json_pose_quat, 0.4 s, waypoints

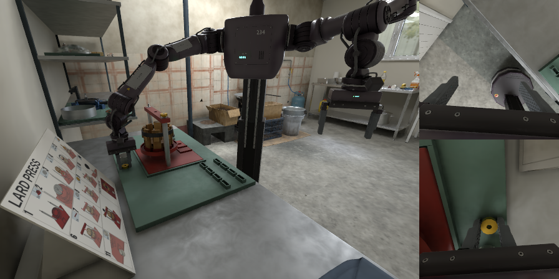R 542 -471 32, 0 0 -100, 76 -65 0, 29. L 506 330 265, 0 0 -100, 0 -100 0, 110. Base. Camera 1139 133 451, -88 -30 -36, -32 95 0
{"right": {"position": [0.542, -0.471, 0.032], "rotation": [0.002, -0.908, -0.419, -0.001], "gripper": 0.029}, "left": {"position": [0.506, 0.330, 0.265], "rotation": [0.001, 1.000, 0.000, -0.001], "gripper": 0.110}, "base": [0.000, 0.000, 0.000]}

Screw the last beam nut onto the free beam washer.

{"right": {"position": [0.541, -0.471, 0.033], "rotation": [0.001, -0.908, -0.419, -0.001], "gripper": 0.001}, "left": {"position": [0.505, 0.330, 0.265]}}
